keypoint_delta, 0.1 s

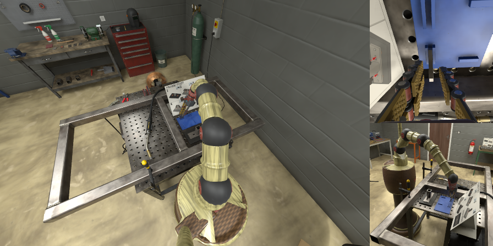R -20 893 754, -38 90 -19, 44 -1 -90, 28. Base. Camera 978, 0 81 58, 100 0 0

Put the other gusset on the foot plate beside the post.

R499520501500499501500499501 B500500500
